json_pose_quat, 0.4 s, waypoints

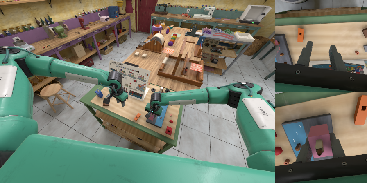R 461 -55 91, -1 1 -100, 29 96 1, 36. L 452 168 234, 1 0 -100, 50 87 0, 36. Base. Camera 133 11 754, 64 9 -76, 14 -99 0
{"right": {"position": [0.461, -0.055, 0.091], "rotation": [0.006, -0.148, -0.989, -0.005], "gripper": 0.036}, "left": {"position": [0.452, 0.168, 0.234], "rotation": [0.004, 0.259, 0.966, 0.000], "gripper": 0.036}, "base": [0.000, 0.000, 0.000]}

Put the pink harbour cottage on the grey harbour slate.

{"right": {"position": [0.464, -0.054, 0.074], "rotation": [0.005, -0.153, -0.988, -0.001], "gripper": 0.026}}
